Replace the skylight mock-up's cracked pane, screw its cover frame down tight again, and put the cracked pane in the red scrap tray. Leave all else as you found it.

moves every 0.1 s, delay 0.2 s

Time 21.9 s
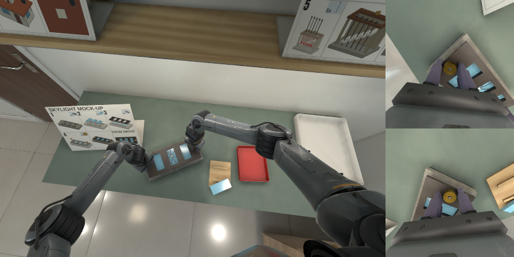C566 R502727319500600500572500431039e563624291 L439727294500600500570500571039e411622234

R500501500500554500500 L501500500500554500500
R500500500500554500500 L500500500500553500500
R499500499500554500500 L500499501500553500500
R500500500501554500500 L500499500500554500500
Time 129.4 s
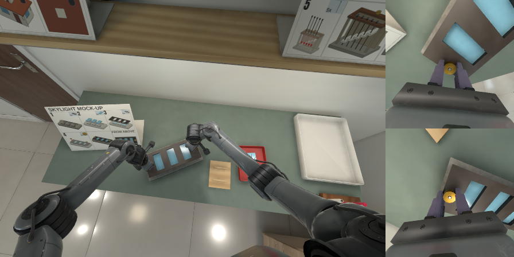C566 R502726319500600500425500434029e560645260 L439726294501600500562500421028e409614240

R499500500500547500510 L500500499500547500511
R499500500500531500500 L500500499500532500500
R499500500500514500500 L500500499500515501500
L500500500500504501500
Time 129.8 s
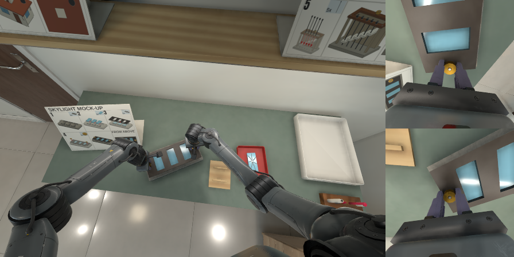C566 R502726319500600500400500500029e558647254 L439726294501600500495500400028e409609245

R500501499500495500500 L500500500500494500500e501497503
R500501499500476500500 L501499500500474500500
R500500501501458500500 L501499501500455500500
R500500501500451500500 L501500501500448500500e499517486
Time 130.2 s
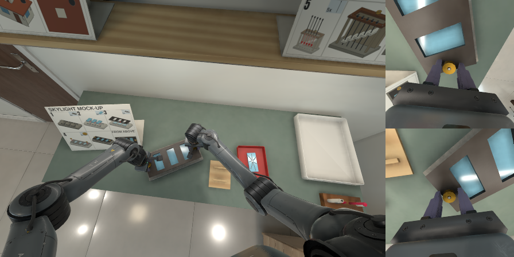C566 R502726319500600500400500499039e558646255 L439726293500600500497500400039e410609245

R500500500499450500500 L500500500500446500500
R500500500500450500500 L499500500500446500500
R500500500500450500500 L500500501500446500500
R500500500499450500500 L501500500500446500500
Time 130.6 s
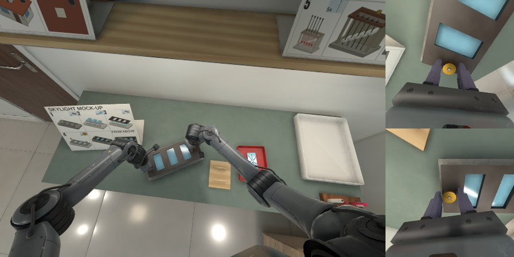C567 R504728317500600500428500430039e563645260 L441728291500600500570500429039e412617237

R500499500499450500500 L500500500500446500500
R500499500500451500500 L499501500500446500500
R500500500500451500500 L500501500500446500500
R500500500499450500500 L501500500500447500500
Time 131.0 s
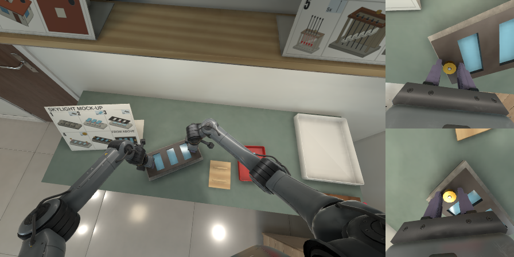C567 R504727317500600501498501400039e565641270 L441728291500600500600500504039e413623232

R500500500499450500500 L501500500500447500500
R500500501500451500500 L500500500500446500500
R500500500500451500500 L500500500500446500500
R500500500500450500500 L500500500500446501500
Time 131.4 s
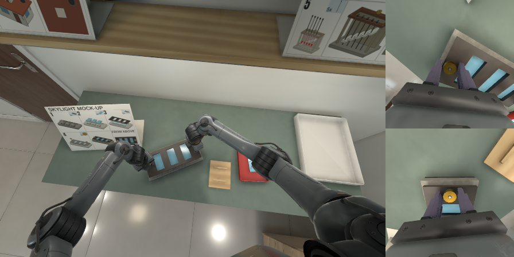C567 R504728317500600500561500421039e566636277 L442728291501600500572500570039e415627228

R500500500499450500500 L500500500500446500500e513515488
R500500500499451500500 L500500500500447500500
R500499500500451501500 L500501499500447500500
R500499500500450500500 L500500500500446500500
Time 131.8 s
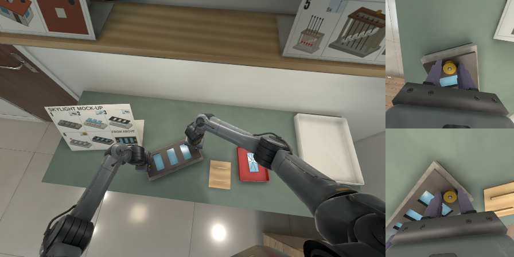C567 R504728317500600500600500496039e566629285 L442728291500600500485500599039e421635222

R500500500500450500500 L501500500500446500500
R499500500500450500500 L500500501500446500500
R500500500500450500500 L500501500500447500500
R500500500500450500500 L500501500500447500500
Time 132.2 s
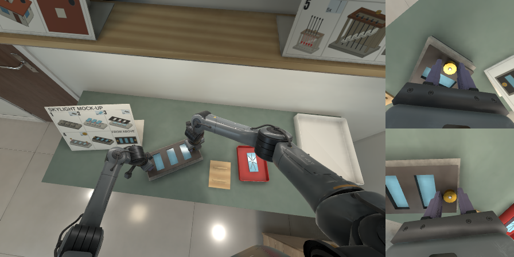C566 R502726319500600500574500567039e563623293 L439726294500600500417500556039e425639219

R500500500500450500500 L500500500500446500500
R500499500500450500500 L500499500500446500500
R500499500500454500480 L500500499500450501479
R500500500499470500500 L500500500500468501500
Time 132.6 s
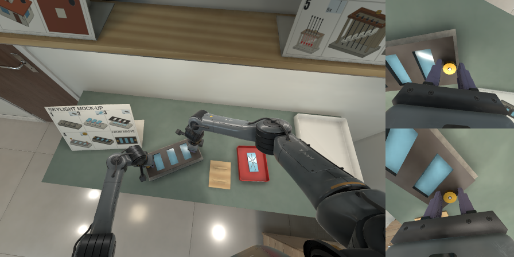C566 R502726319500600501506499600039e561617297 L439726294501600500403501475039e434644213

R500500500499488500500 L500500500500488500500
hold
hold
hold
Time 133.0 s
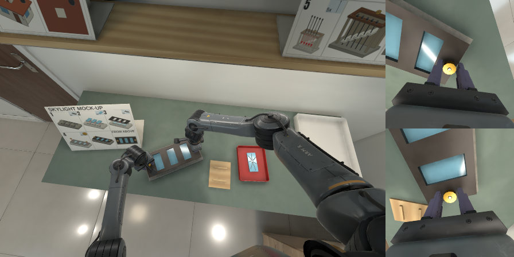C566 R502726319500600500469500595028e560615298 L439726294500600500421500439028e438646211

hold
hold
R500500500500522500500 L500500500500522500500
R500500500500545500500 L500500500500545500500
R500500500500552500500e507516489 L500500500500552501500
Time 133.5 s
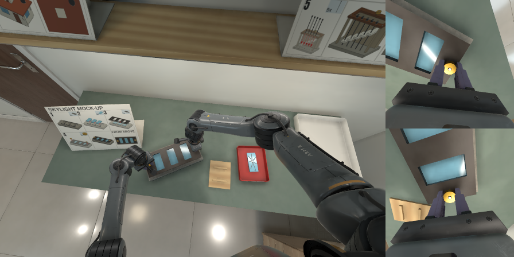C566 R502726319500600500474500596027e560616298 L439726294500600500418500443028e436645212

R500500500500552500500 L500500500500553500500
R500500500500552500500 L500500500500553500500
R500500500500552500500 L500500500500553500500
R500500499500552500500 L500500500500553500500
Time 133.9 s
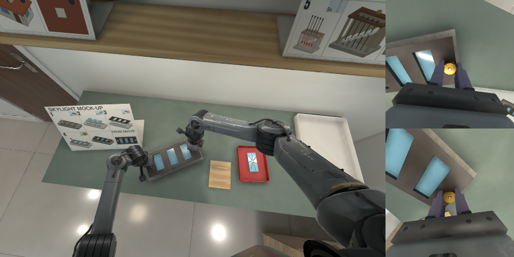C567 R504727317500600500550500586027e565623291 L442728291500600500402500519028e430642215

R500500499500552500500 L500500500500553500500
R500500499500552500500 L500500500500553500500
R499500499500552500500 L500500500500552500500
R499500499500553500500 L500500500500552500500
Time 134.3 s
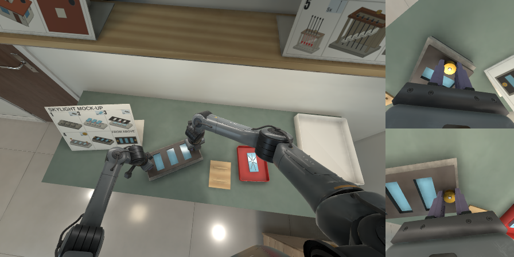C567 R504728317500600500597500523027e566629286 L441728291500600500446500584028e422636220

R499500499500553500500 L500500500500552500500
R499500499500552500500 L500500500500552500500
R499500499500552500500e498514481 L500500500500552500500
R499500499500552500500 L500500500501552500500
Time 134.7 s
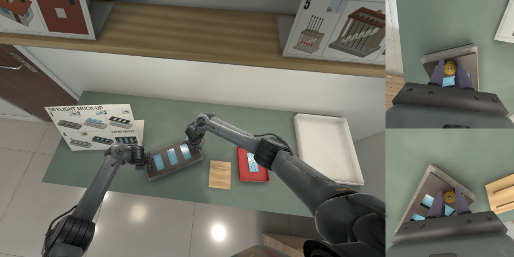C567 R504728317500600500584500445027e567634280 L441728291500600500524500597028e418631226

R499500500500552500500 L500500499501552500500
R499500500500552500500 L500500499500553500500
R498500500500552501500 L500500499500552500500
R499500500500552501500 L500500499500552500500
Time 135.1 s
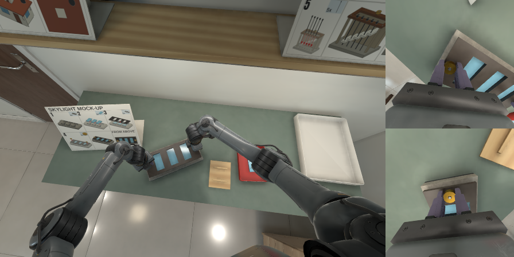C566 R502726319500600500517500402027e563639273 L439726294500600500587500549028e412624233

R499500500500552501500 L500500499500553500500
R499500500500552500500 L500500499500552500500
R499500500500550500500 L500500499500550501500
R499500500500541501500 L500500499500541501500
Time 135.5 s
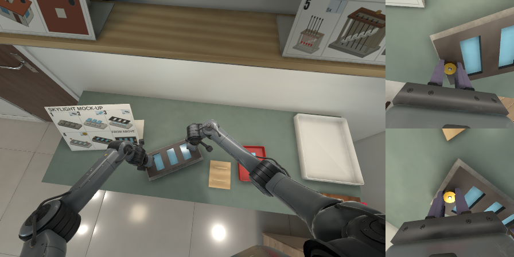C566 R502726319500600500441500419027e561644263 L439726294501600500596500471028e410618237

R499500501500530500500 L500500500499531500500
R499500501500525500500 L500500500499526500500
R499501501500525500500 L500500500500525500500
R499500501500525500500 L500500500500525500500
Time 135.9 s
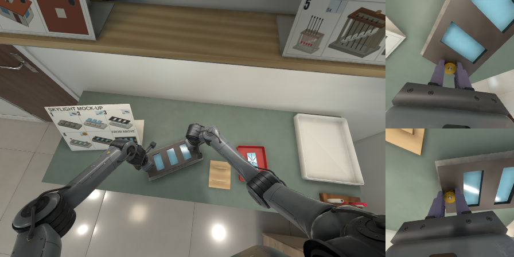C566 R502726319500600500406500465027e559646257 L439727294500600500563500423027e409614241

R499500501500524500512 L500500500500524500512
R499500501500517500500 L500500500500517500500
R499500501501509500500 L500500500500510500500
L500500500500504500500
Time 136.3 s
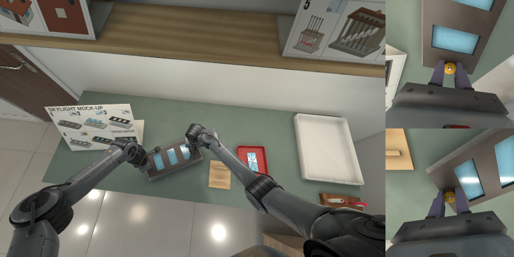C566 R502726319500600500400500502027e558647254 L439727294500600500532500405027e409611243

R500501499500495500500 L500500500500495500500
R500501499499476500500 L501500500500477500500
R500500500500459500500 L501500500500459500500
R500500501500452500500 L500500501500451500500
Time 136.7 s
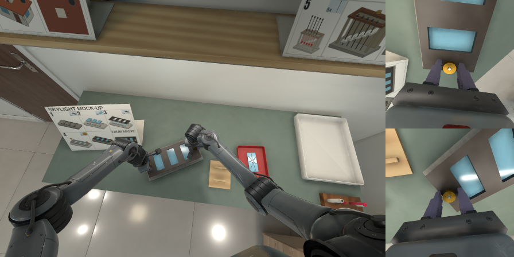C566 R502726319500600500400500498039e558646255 L439727294500600500535500406039e409612242

R500500500500451500500 L499500500500451500500
R500499500500451500500 L500500500500451500500
R501500500499451500500 L500500500500451500500
R500500500499451500500 L500500501500451500500
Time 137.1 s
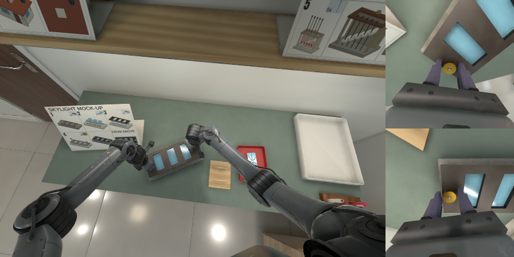C566 R502726319500600501427501431039e561644262 L439726294500600500589500454039e410618238

R500500500500451500500 L500500501500451500500
R500500500500451500500 L501500500500451500500
R500500500499451500500 L501501500500451500500
R500499500499451500500 L500500500500450500500
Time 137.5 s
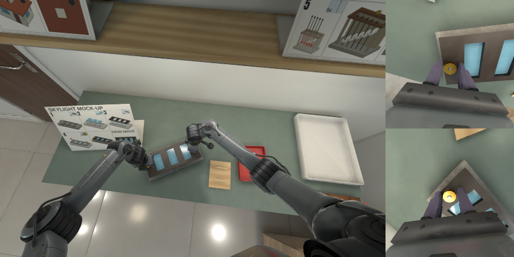C566 R502727319500600501495501400039e563639272 L439727294500600500596500528039e411623233

R500500500500455500479 L500500500500454500479
R500500500500471500500 L500500499500471500500
R500500500500488500500 L500500500500488500500
L499500500
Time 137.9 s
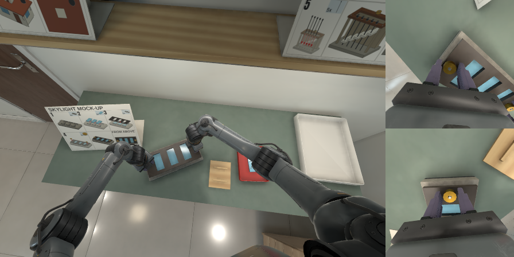C566 R502727319500600500561500421039e564635279 L440727294500600500555500583039e414627230

hold
hold
hold
hold
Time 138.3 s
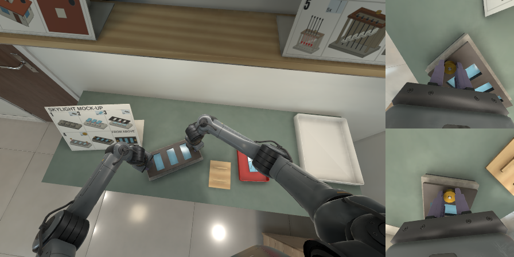C566 R502726319500600500565500424027e564634280 L439727294500600500550499587027e414627229

hold
R500500500500513500500 L500500500500513500500
R500500500500526500500 L500500500500526500500
R500500500500530500500 L500500500500530500500
R500500500500530500500 L500500500500531500500
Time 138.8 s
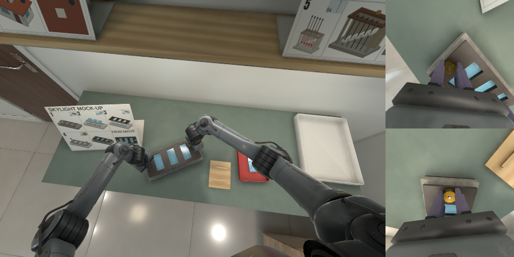C566 R502726319500600500550500413027e564636278 L439727294500600500565500576027e413626231

R500500500500530500500 L500500500500532500500
R500500500500492500500 L500500500500492500500
hold
hold
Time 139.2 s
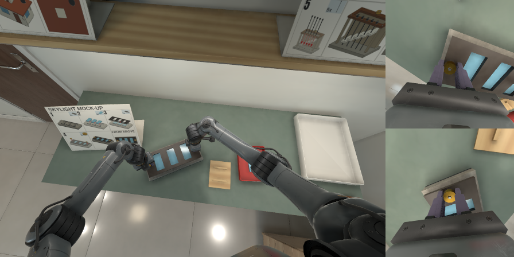C566 R502726319500600500529500404027e563637275 L439727294500600500580500560029e412624232

hold
hold
R500500500500512500500
R500500500500524500500
R500500500500529500500
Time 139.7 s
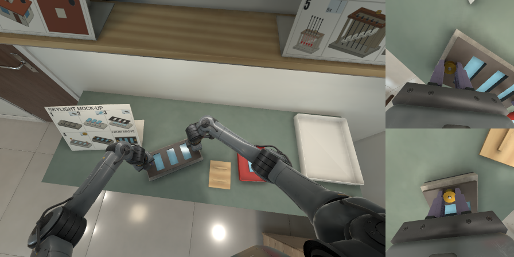C566 R502727319500600500533500405027e563637275 L439727294500600500576500565028e412625232

R500500500500528500500
R500500500500522500500
R500500500500515500500
R500500500500511500500
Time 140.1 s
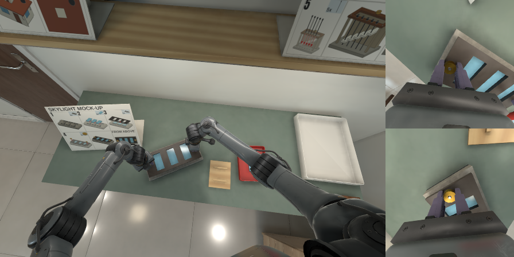C566 R502726319500600500493500400027e563640271 L439727294500600500576500565028e412625232

R500500500500497500500 L500500500
hold
hold
hold
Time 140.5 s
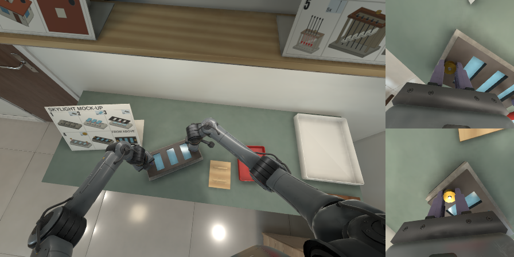C566 R502727319500600500488500401027e563640271 L439727294500600500576500565028e412625232

hold
R500500500500508500500 L500500500500509500500
R500500500500516500500 L500500500500517500500
R500500500500519500500 L500500500500520500500
R500500500500518500500 L500500500500518500500
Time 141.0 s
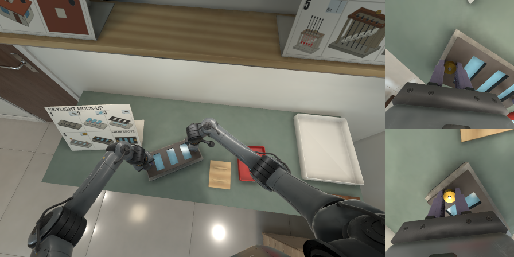C566 R502727319500600500481500402027e562641269 L439727294500600500581500559029e412624232

R500500500500511500500 L500500499500511500500
R500500500500505500500
hold
hold
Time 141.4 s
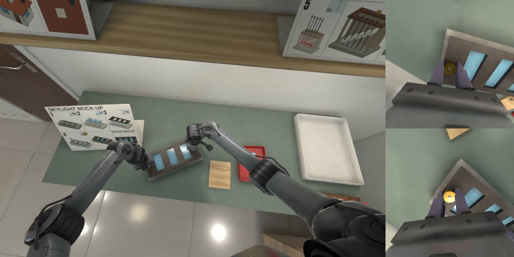C566 R502727319500600500464500407027e562642267 L439727294500600500591500542029e411623233

R500500500500516500500
R500500500500529500500
R500500500500531500500
R500500500500527500500
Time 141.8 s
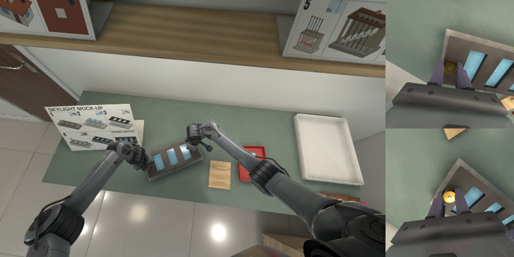C566 R502727319500600500450500414027e561643265 L439727294500600500591500542029e411623233

R500500500500517500500
hold
hold
R500500500500512500500
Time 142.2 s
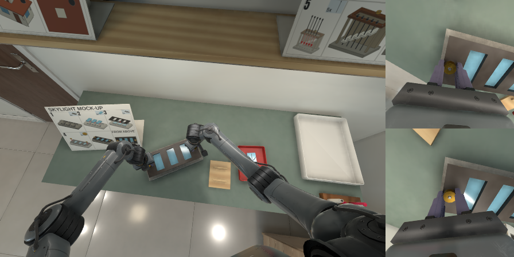C566 R502727319500600500427500432027e561644262 L439727294500600500591500542029e411623233

R500500500500520500500
R500500500500521500500
R500500500500519500500
R500500499500512500500
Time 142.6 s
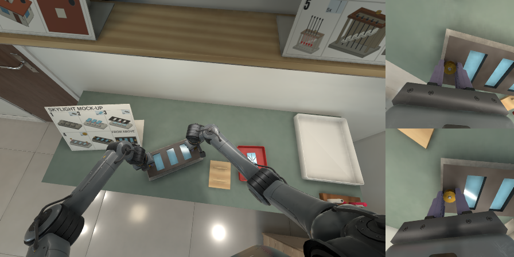C566 R502727319500600500416500446029e560645259 L439727294500600500591500542029e411623233

hold
hold
R500500500500501500515 L500500500499500500515
hold
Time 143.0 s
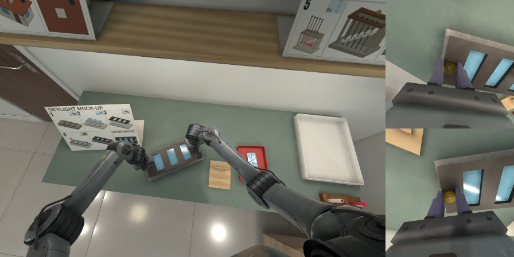C566 R502727319500600500409500458029e559645258 L439727294500600500591500542029e411623233

hold
hold
hold
hold
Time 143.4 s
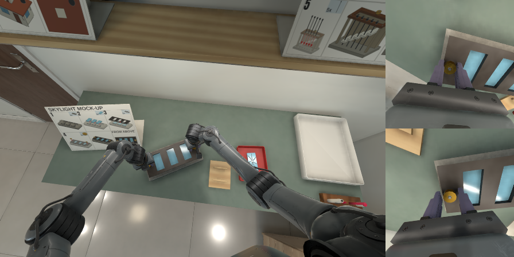C566 R502727319500600500409500459044e559645258 L439727294500600500591500542030e412623234

hold
hold
R499495500500497500500 L500494500501501500500
R499488500501493501500 L500484500502502501500
R500480500502489501500 L498476499503503501503
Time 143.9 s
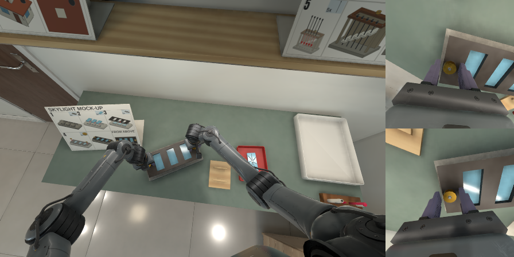C566 R502726319500600500409500458044e559645258 L439726294500600500591500541044e411623233

R502474500503484501500 L497473497505504502500
R503473500505483502505 L496473495508504503508
R507476499507484503500 L495475493511504503500
R510480498510485504512 L494479491512504503513
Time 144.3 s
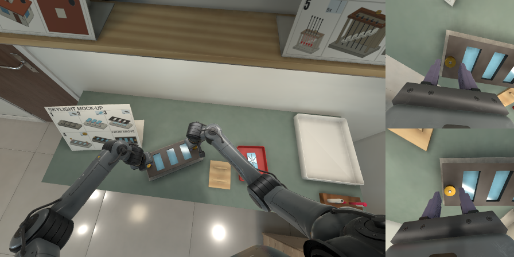C566 R502716319498600504419501441044e562647254 L439715293498600507593500537044e402620228

R512484498512486504500 L493484489513503504500
R514487499513488504518 L494488489514502504506
R514489498514489505500 L493490489513502504500
R514490497514489505507 L493490489513503504507
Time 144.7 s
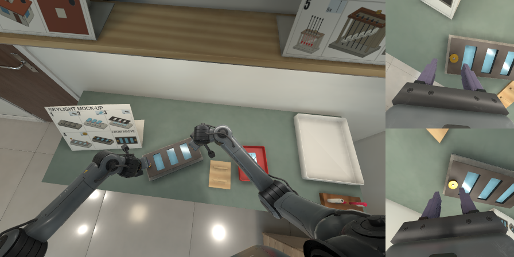C566 R507708319490598519434508425059e578648251 L436707289493596526595499532065e391617214

R514490497515489504500 L493490489514503504500
R514489497515490504507 L493490489514502504505
R515489497515490503500 L493490490513501504500
R514489497515491503506 L494491491512501504505
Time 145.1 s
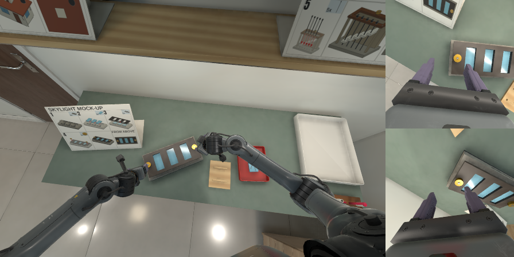C566 R513703317479590538447522418075e604638255 L432702284488588546596499528077e383611202

R513490498515492503500 L494492492511502504500
R511492498512494502500 L495493494509501503500
R507494499508496501500 L495495496507500502500
R504496500505498500500 L497496498
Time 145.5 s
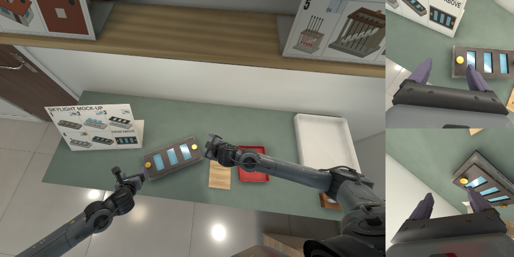C566 R519698316470579553456538419082e618627259 L430698280484579560597500525082e379608196

L499498499502500501500
R500500501501500500503 L500500500501500500503
hold
R499500500
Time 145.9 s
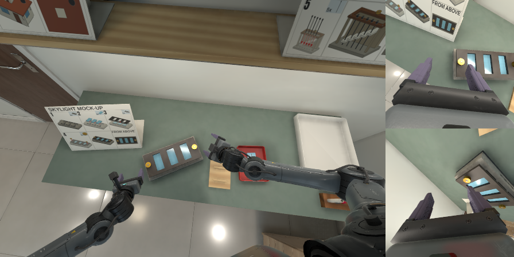C566 R521697316468576557458543420082e620626259 L429697279483575564597500525082e379608195

hold
hold
hold
hold
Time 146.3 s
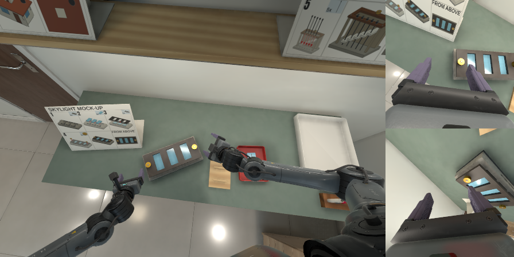C566 R521697316468575558459544420085e620626259 L429697279484575564597500525085e379608195

hold
hold
hold
hold
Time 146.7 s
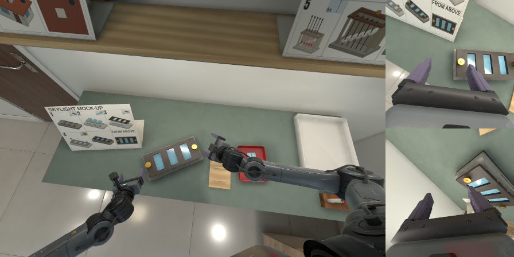C566 R521697316468575558459544420085e620626259 L429697279484575564597500525085e379608195

hold
hold
hold
hold
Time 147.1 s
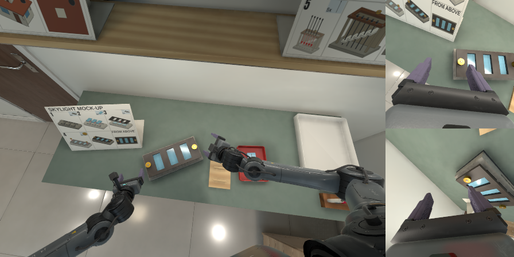C566 R521697316468575558459544420085e620626259 L429697279484575564597500525085e379608195

done
